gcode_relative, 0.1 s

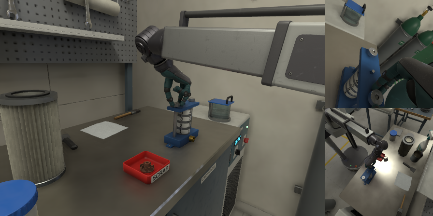R 729 -185 163, 0 0 -100, -41 -91 0, 21, tips 7 30 121, 24 65 123, 7 66 123, -8 28 65, -17 31 57. Base. Camera 330 340 319, 64 -72 -26, -74 -67 4

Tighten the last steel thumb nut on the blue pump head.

G91 G1 X0.0 Y0.0 Z0.0 A-0.2 B0.2 C10.8 S20.9
M100 (index) -0.6 1.0 -0.8
